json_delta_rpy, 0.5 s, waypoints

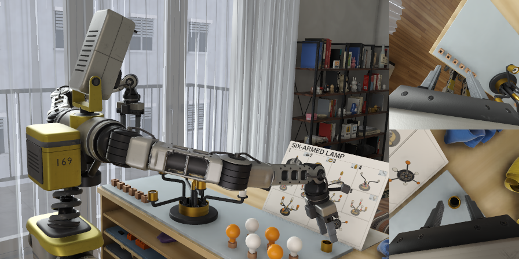R 594 -512 66, 30 -15 -94, -44 -90 0, 50. L 391 350 267, 0 1 -100, 43 -90 0, 60. Base. Camera -500 -1215 613, 61 77 -18, 79 -62 3

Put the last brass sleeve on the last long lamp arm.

{"right": {"position": {"x": -0.3, "y": 1.9, "z": -34.5}, "rotation": {"roll": 0.4, "pitch": -0.2, "yaw": 0.0}}, "left": {"position": {"x": 0.1, "y": -0.3, "z": 0.1}}, "base": {"forward": -0.1, "left": 0.0, "turn_left": 0.0}}
